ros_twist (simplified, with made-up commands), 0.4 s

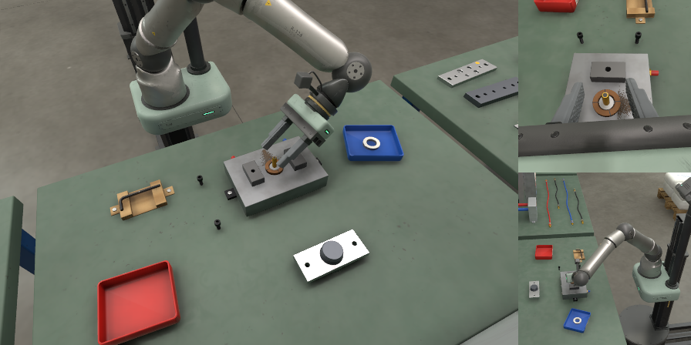R 575 166 950, 10 -80 -59, -99 -13 0, 52. Camera 990 -27 1443, -59 22 -77, 39 92 -4

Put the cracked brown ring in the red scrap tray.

twist: {linear: {x: -0.001, y: 0.000, z: -0.008}, angular: {x: 0.00, y: 0.00, z: 0.00}}
gripper: {position: 0.052}
